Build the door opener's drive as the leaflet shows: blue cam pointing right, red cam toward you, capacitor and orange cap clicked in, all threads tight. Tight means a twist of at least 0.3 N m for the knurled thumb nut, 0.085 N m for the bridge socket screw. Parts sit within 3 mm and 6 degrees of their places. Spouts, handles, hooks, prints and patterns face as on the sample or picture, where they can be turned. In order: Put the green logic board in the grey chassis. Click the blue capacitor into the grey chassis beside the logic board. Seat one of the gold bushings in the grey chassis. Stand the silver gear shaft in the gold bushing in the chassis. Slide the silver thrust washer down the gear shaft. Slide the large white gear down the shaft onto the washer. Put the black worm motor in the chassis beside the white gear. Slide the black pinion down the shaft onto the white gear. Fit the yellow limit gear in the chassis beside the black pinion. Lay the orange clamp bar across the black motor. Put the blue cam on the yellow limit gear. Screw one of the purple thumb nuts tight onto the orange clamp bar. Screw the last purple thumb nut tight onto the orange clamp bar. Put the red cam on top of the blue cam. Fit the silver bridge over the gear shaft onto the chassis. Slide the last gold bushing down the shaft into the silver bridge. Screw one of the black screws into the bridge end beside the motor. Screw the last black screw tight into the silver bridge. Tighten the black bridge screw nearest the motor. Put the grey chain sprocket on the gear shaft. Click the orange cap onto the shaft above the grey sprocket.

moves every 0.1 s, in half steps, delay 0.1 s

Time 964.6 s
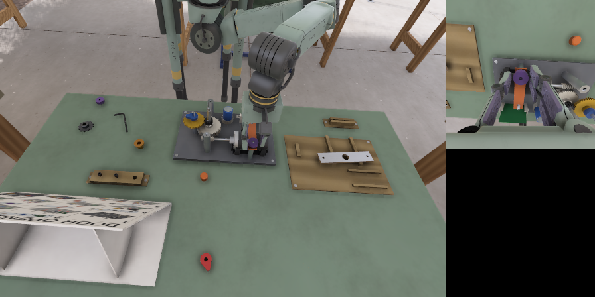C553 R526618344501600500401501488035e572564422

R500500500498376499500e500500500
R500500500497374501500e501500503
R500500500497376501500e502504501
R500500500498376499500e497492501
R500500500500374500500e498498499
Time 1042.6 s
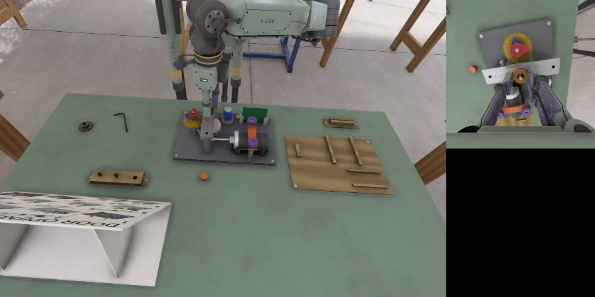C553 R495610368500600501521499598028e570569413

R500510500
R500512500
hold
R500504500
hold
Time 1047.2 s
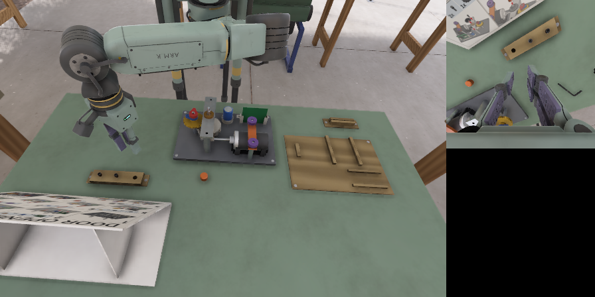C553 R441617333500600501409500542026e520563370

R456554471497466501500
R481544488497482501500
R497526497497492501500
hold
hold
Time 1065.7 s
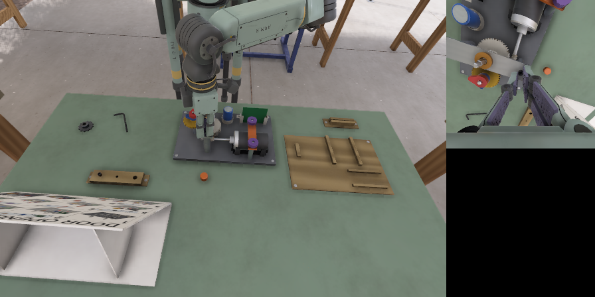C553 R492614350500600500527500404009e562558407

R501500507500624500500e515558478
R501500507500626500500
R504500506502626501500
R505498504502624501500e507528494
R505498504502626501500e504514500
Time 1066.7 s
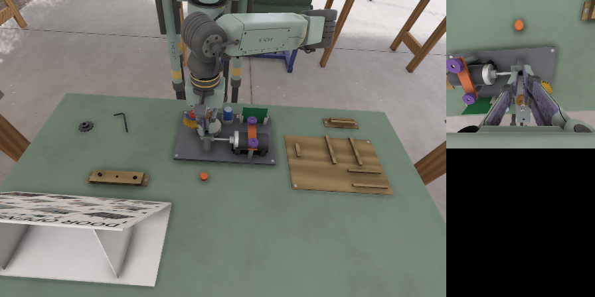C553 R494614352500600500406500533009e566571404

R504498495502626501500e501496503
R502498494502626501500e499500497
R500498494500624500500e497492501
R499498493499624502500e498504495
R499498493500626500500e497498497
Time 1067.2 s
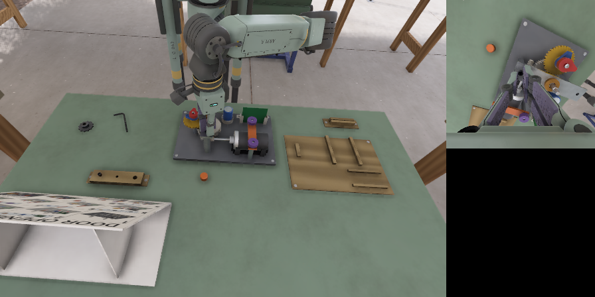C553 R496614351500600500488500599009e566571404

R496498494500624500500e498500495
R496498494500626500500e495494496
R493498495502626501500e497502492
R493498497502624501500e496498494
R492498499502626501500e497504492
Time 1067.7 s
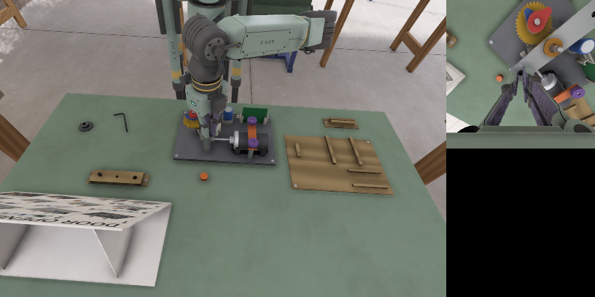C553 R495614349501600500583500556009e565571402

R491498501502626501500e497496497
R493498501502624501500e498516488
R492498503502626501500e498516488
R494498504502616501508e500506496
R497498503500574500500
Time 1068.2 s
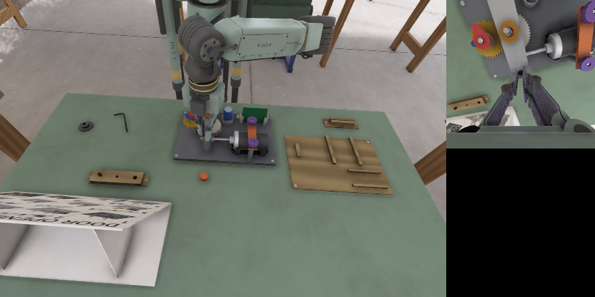C553 R493614349500600500587500450009e565573400

R499498502500530500500
hold
hold
hold
R496478500500490500500
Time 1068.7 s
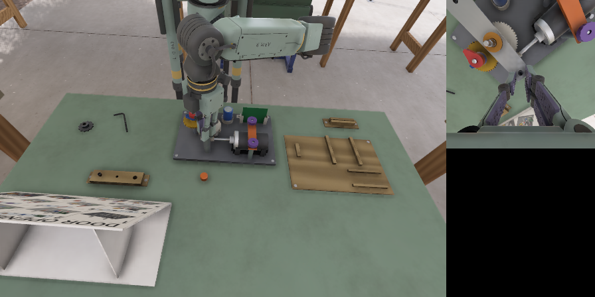C553 R493614350500600500573500432017e565573400

R491458496500476500500
R466454488500458500500
R440466478500442500509
R421486470500434500500e443446460
R415504470500430500500e439458454
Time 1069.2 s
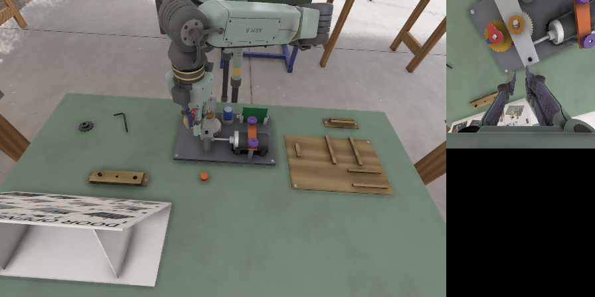C553 R482606346500600500594500466025e555562394

R415516470499432502500e442492442
R413522469499432502500e440502441
R416524468499430502500e438512440
R415524470498430499500e433514442
R415522470498432499500e432506451
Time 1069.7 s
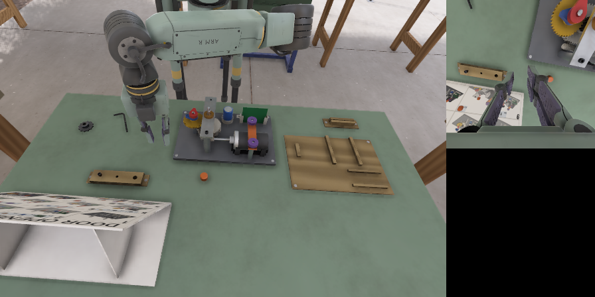C553 R460611338500600501596500526026e539562379

R415522470499432502500e429502456
R413522469499430502500e428516453
R415524470497430501500e427518457
R417526470498432499500e424510465
R418526469497432501500
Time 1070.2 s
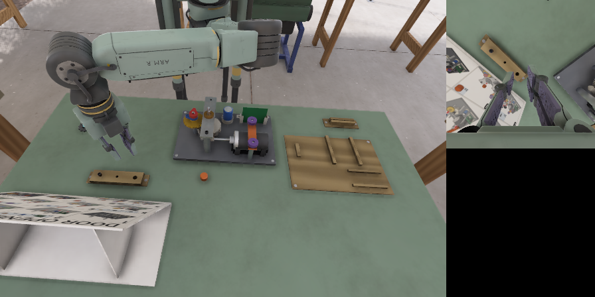C553 R440616332500600501569499573026e523564370

R420532469497432501500
R433540475499438502500
R455542484499454502500
R481538492500474500500
R496524498498488499500
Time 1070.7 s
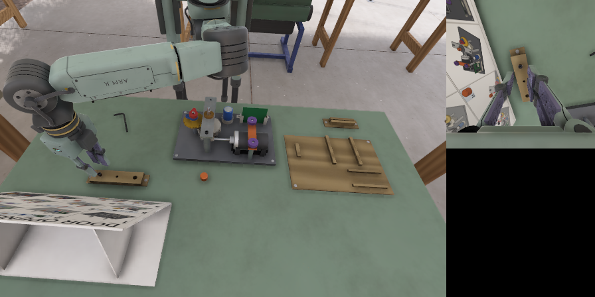C553 R423626326500600501523499597026e505567364

hold
R500500500499500502500
hold
R500502500
R499514502
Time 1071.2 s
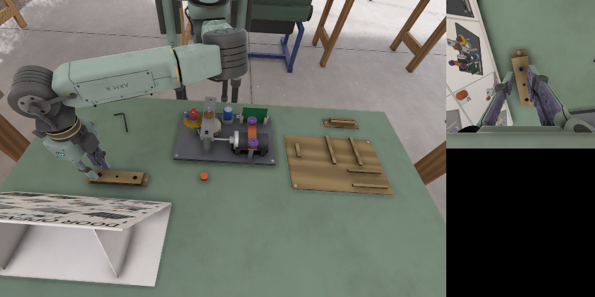C553 R423627326499600500521500598026e505567364

R499526502
R501532503
R502524501
R500514500
hold
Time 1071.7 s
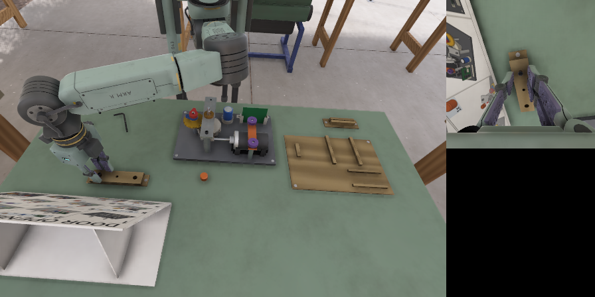C553 R423633326499600500521500598026e506570363

hold
R500500500500502500474
hold
hold
hold
hold
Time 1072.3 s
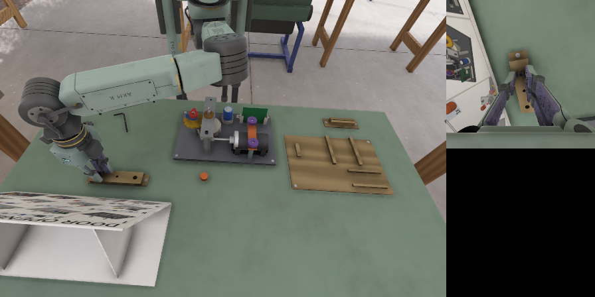C553 R423633326499600500522500597010e505570363

hold
hold
hold
hold
hold
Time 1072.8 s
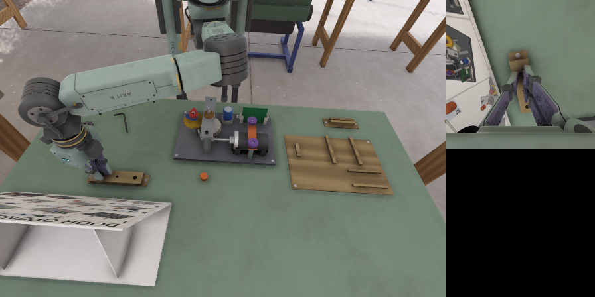C553 R423633326499600500522500597009e505570363

R500480500
R503462503500496500500
R517446516500476500500
R537446532500454500500e543482516
R555452546500440500500e564486522
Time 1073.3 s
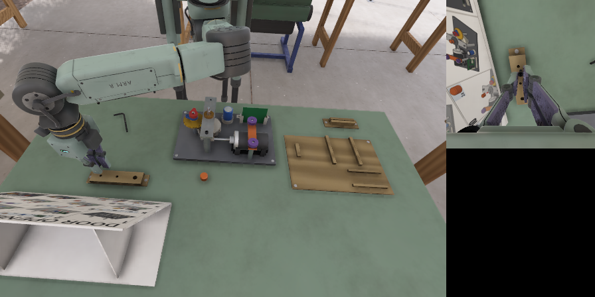C553 R425625328499600500512500599009e507566365

R565462557500434500500e579498524
R570470561500432500500e580492531
R573474564502430501500e581496535
R573476564502432501500e577500538
R572474566503432499500e574488545
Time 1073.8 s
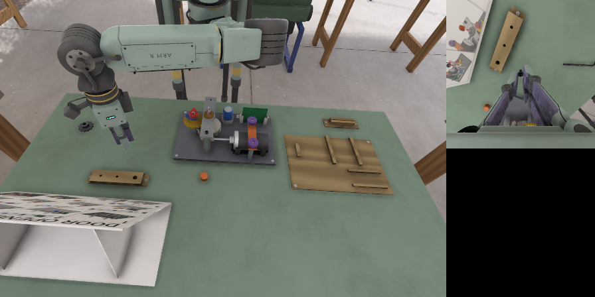C553 R444616344498600498449501586009e531564374

R572474566503430499500e571478555
R572474566503430499500e569494552
R575474565502432501500e570498557
R574474563500432500500e567484568
R573474564501432498500
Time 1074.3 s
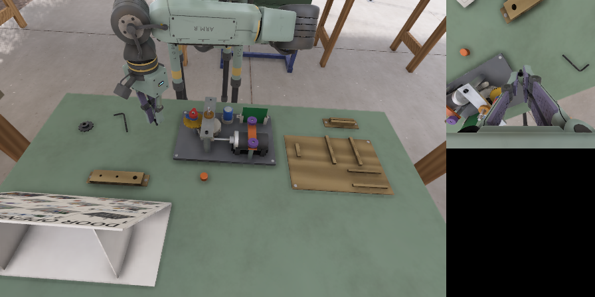C553 R463609360499600497409500541009e550561389

R572474566503430499500e559486578
R571474564502432501500e557506571
R574476563502432501500e555502583
R575478565503430499500e552488601
R573484564503432499500e544486609
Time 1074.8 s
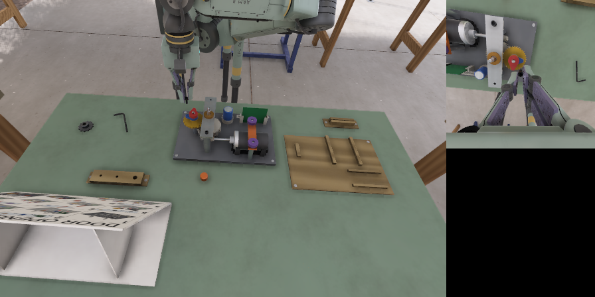C553 R483602377500600497402500481009e565559411

R566506559501434498500
R557530551500438500500
R533542531502456501500
R513540512502474501500
R502526501
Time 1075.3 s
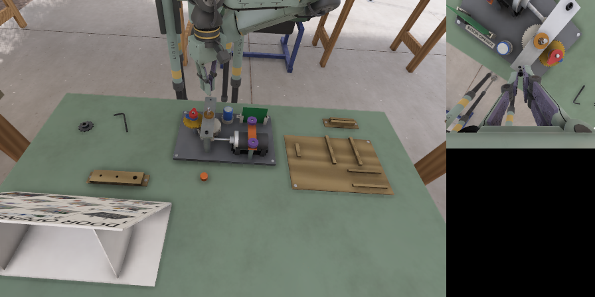C553 R494609387501600498420500440009e572558431

R500510500500496500500
hold
hold
hold
R501500498504500502500
R502500496506500502500
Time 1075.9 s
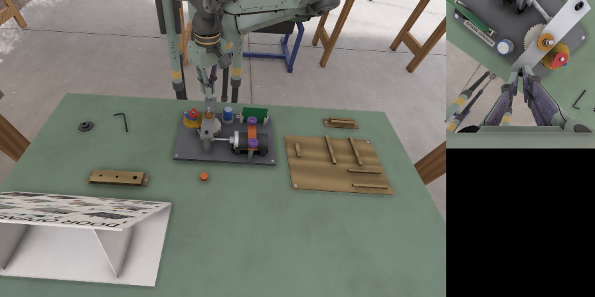C553 R494610387501600498421500438009e572558431

R502504496
R501508498
R500510500
R500510500
R500510500
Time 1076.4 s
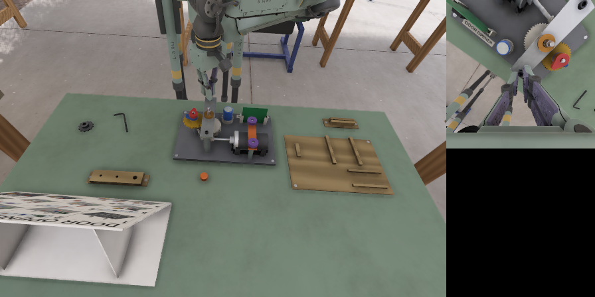C553 R494611387500600501421501438009e572559430

R500512500
R500512500
R500510500
hold
hold
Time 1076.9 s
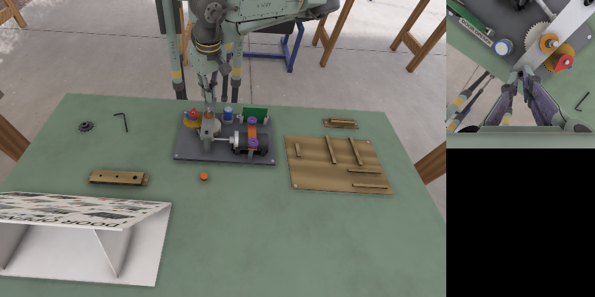C553 R494614387500600501421501438009e573560430

R502502501500548500500
R504502502502596501500e519572458
R506502502502620501500e518566466
R506502500502620501500e507530488
R507502499502622501500e505508504
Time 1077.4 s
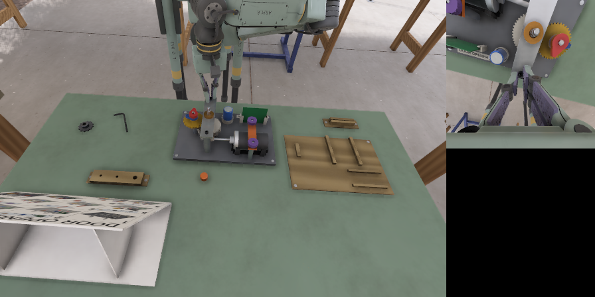C553 R495614387501600500400501496009e575570425

R507502499501624503500e503506508
R506502496502620501500e503504503
R506502496502622501500e502504501
R505502493502622501500e501504498
R505502493502620501500e500500500
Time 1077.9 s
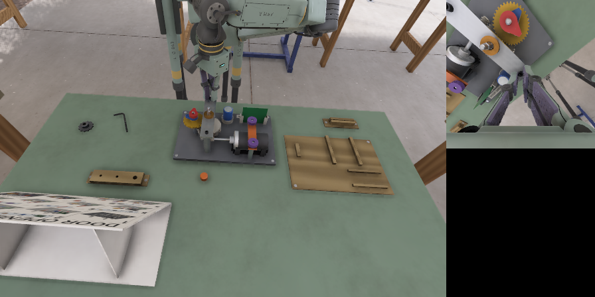C553 R497614386501600500450500587009e576571425

R503502493502620501500e500498500
R501502492502622501500e500500496
R499502493502622501500e499504491
R499502493502620501500e499502491
R499502493502620501500e498496495
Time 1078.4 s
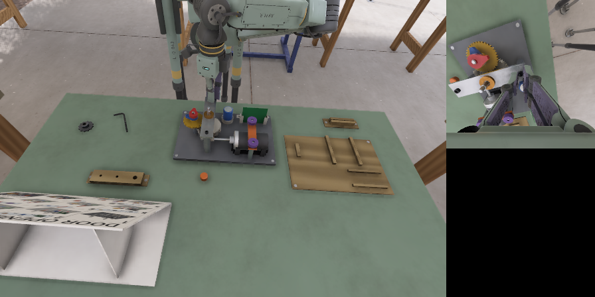C553 R497614385501600501552499585009e575571424

R496502494502620501500e499500491
R495500496500618500500e499502491
R495500496499620502500e498500495
R494500498501620503500e498498495
R494500500502622501500e499516480
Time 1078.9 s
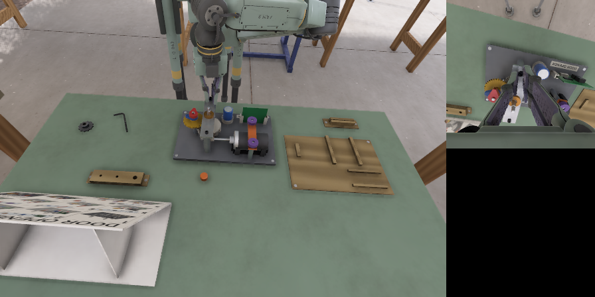C553 R495614384500600501600500495009e575571422

R494500500500622500500
R495500502501612503510e500562457
R497500501501574503508
R498500499
R498500499500504500500
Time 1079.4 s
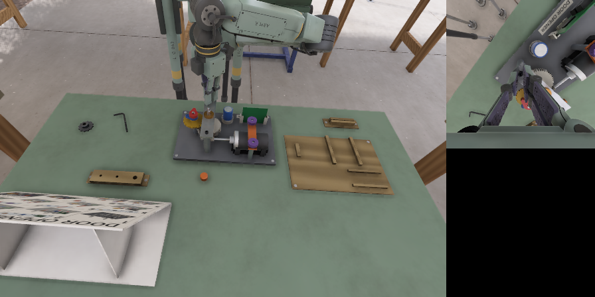C553 R494614384501600501561500421015e574581415

hold
hold
R498498499500450500500
R498496499498402499500
R501496498498376499500e499422556
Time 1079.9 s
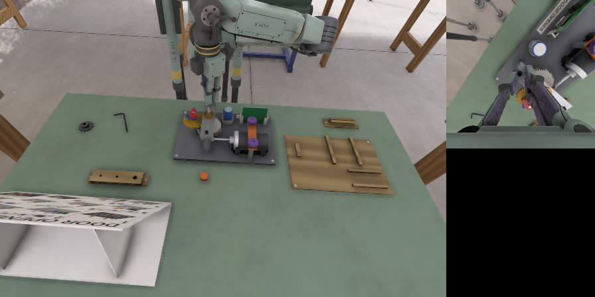C553 R494614384501600501569500427016e574579416

R503496499497374501500
R507498499500372500500
R508500501500376500500e493454543
R507500503498378499500e498482525
R505500504498376499500e503500514
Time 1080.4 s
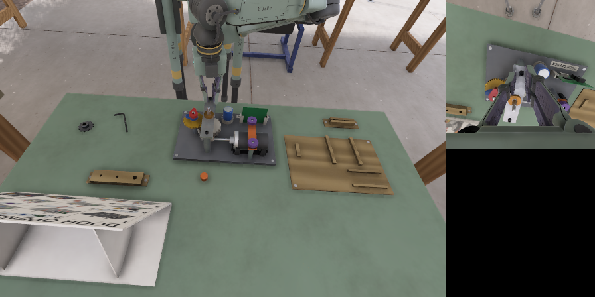C553 R496614384501600501593499538017e573561430

R505500504498376499500e503504508
R505500504500378500500e503502508
R502500505498378499500e501500507
R500500506498378499500e500500506
R499500508501378498500e500500504
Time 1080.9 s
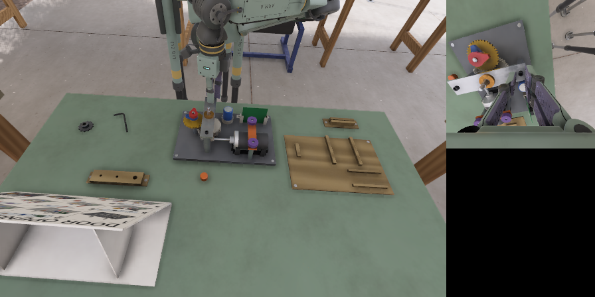C553 R497614385500600500509500600017e573561432

R499500508500378500500e500504500
R498500506498376499500e498496504
R496500505498376499500e498498499
R494500504500378500500e497498497
R493500501500376500500e498496495
